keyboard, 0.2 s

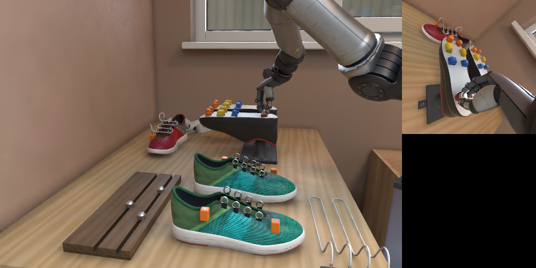R 202 209 1036, 0 100 -1, -44 1 90, 11, tips 13 27 104, 20 51 105, 5 51 105, -9 35 49. Base. Camera 382, 0 27 96, 100 0 0

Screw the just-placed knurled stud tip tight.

> r1 w1 e14 x11 ring 0 1 -2
